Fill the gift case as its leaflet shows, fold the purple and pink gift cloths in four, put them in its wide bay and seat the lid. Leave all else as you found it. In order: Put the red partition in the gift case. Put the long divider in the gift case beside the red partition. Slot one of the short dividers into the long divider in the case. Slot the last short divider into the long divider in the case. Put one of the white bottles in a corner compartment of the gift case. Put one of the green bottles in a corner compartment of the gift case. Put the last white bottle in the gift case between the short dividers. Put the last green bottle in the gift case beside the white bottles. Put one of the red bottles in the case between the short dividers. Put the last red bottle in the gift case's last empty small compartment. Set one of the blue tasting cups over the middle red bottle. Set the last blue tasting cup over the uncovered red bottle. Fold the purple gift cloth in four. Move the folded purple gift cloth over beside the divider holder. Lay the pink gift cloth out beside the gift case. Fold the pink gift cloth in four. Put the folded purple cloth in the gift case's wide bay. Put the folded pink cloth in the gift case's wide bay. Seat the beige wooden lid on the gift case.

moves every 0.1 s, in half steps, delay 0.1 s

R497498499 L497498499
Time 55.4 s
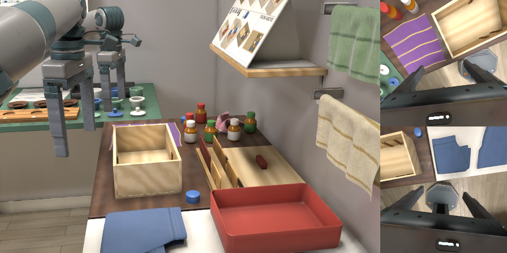C521 R443580433500600500487500401128e436526350 L440595546500600500487500401128e376547599

B500503503
B500512510
B500525519
B499538528
B499549536
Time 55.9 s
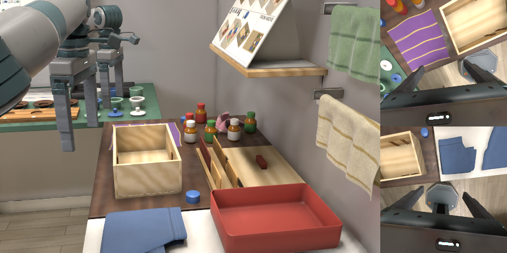C521 R444580443500600501491501400128e439526357 L437595556500600500491500400128e373547605

B498557543
B498562547
B497564549
R497498495 B497563548
B497560546
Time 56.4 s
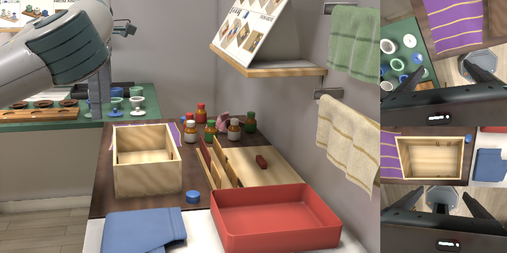C521 R443580493500600500507500400128e452526404 L418595603500600500507500400128e349548638

B498554541
B499546535
B499535527
B500522518
B500509508
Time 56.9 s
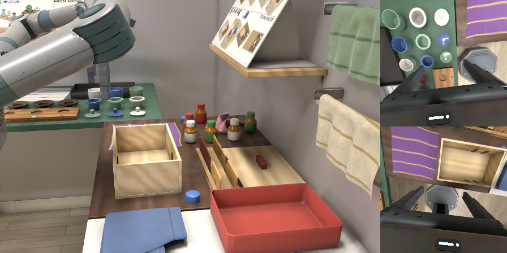C521 R437580530500600499519499402128e457526446 L398596636500600499519499402128e323547665

R500498493
hold
L499498498
hold
hold
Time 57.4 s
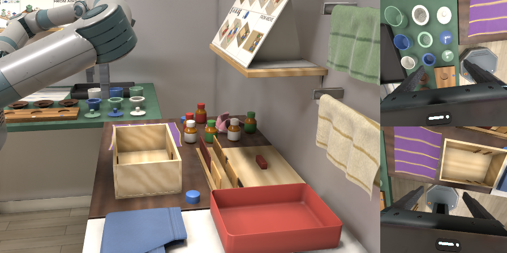C521 R437580531500600500520500402128e458526450 L397595637500600500520500402128e320547667

hold
hold
hold
hold
hold
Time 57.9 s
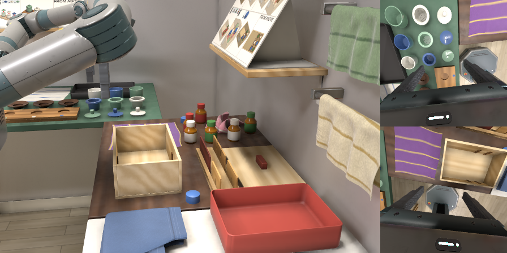C521 R437580531500600500520500402128e458526450 L397595637500600500520500402128e320547667

hold
R498490497e501494502 L498488497e502488499
R498476497e501478502 L498474497e502474499
R498456497e501460502 L499454498e502456499
R498438497e499446503 L499438498e502440499
R499428498e498438504 L499428498e501430497
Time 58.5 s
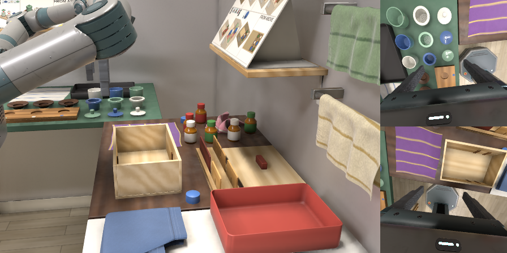C521 R436577531500600500520500402128e458523450 L397592637500600500520500402128e320544667

R499432498e499440503 L498432497e501432497
R499436498e499442503 L498436497e501436497
R498444497e501448502 L498442497e500442500
R498444497e501448502 L497442499e500442500
R498444497e501448502 L497444499e500444500
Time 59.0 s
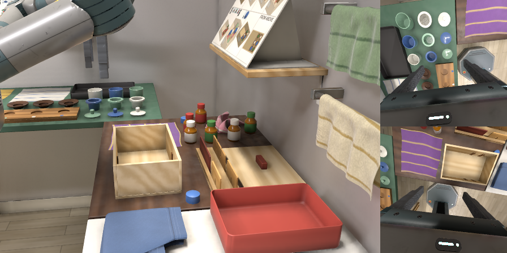C521 R437564531500600500520500402128e457511450 L397579637500600500520500402128e320531666

R498448497e502448503 L499448498e501448502
R499460498e504456502 L498460497e502458503
R499476498 Le504474502
L498488497
hold
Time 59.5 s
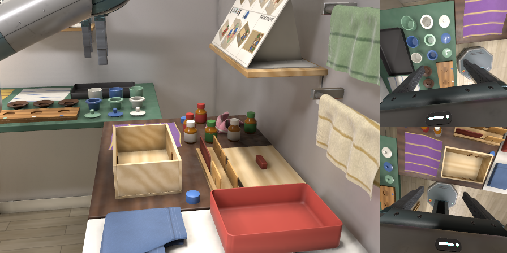C521 R437556531500600500520500402128e458502450 L397570637500600500520500402128e320522667

hold
R498496497
hold
hold
R501500497500502500500
R504504495500506500496
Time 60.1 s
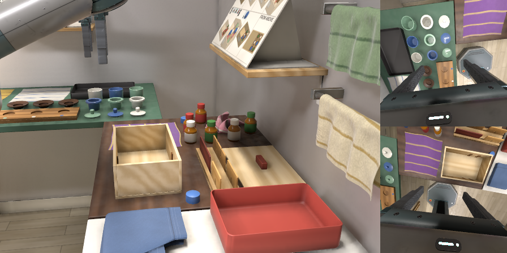C521 R437555531500600500520500402128e458501450 L397570637500600500520500402128e320522667

R514514491500512500500
R523524488500520500496
R534534483500528500500
R543540482502534499497
R548546479502538499500
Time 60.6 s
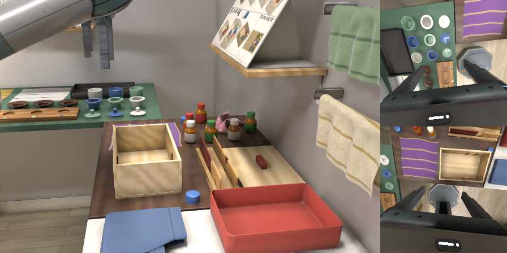C521 R441559530500600500508500400117e459503448 L397570637500600500520500402128e320522667

R551548480502540499496
R550550478500542500500
R551550480500542500496
R550550478500542500500
R552550477499542498496
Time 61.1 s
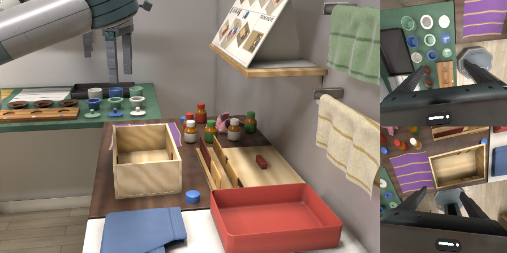C521 R451570526499600500481500402109e461509442 L397570637500600500520500402128e320522667

R552548477499542498500e507522477
R550550478501540497496e506522480
R551550480502540499500e506524480
R551550480502540499497
R553548479500542500500
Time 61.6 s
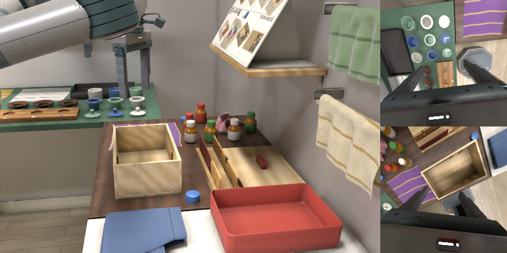C521 R461580522500600500454500411098e462514437 L397570637500600500520500402128e320522667

R552548477500542500496
R552550477500542500500
R551550480501540497497
R547546480501538497500
R543542482501534497500
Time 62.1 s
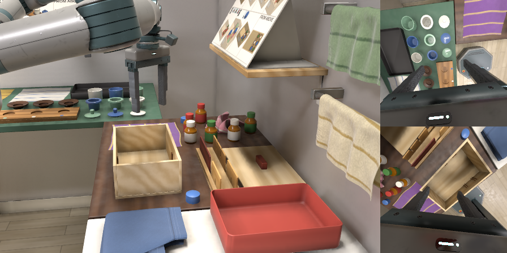C521 R472590518500600500431500428091e463519434 L397570637500600500520500402128e320522667

R534532486500528500500
R524522490500520500500
R514512491500512500500
R506506494
hold
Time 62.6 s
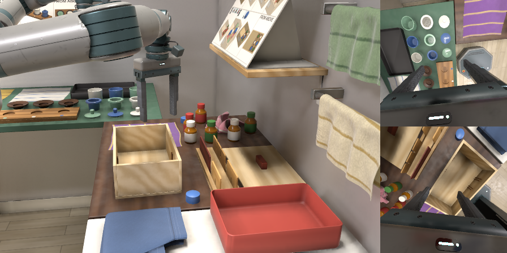C521 R478596516500600500420500440091e464523432 L397570637500600500520500402128e320522667

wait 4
R498496497
R495496496
hold
hold
hold
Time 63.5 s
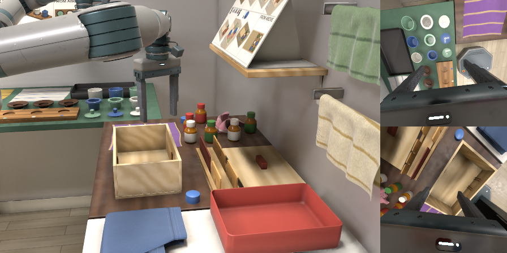C521 R478596516500600500420500440091e464523432 L397570637500600500520500402128e320522667

R506500498500504500495
R513504499500508500483
R529512501500516500500
R543518501502522499483
R560524505502530499500
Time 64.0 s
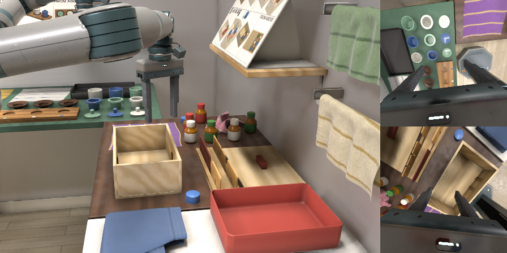C521 R480597516500600500417500445060e464524432 L397570637500600500520500402128e320522667

R571528505502534499484
R580532506500538500500
R581534505499538498490e506518539
R581534508499536498500e505522542
R580534506501532497500e505524542
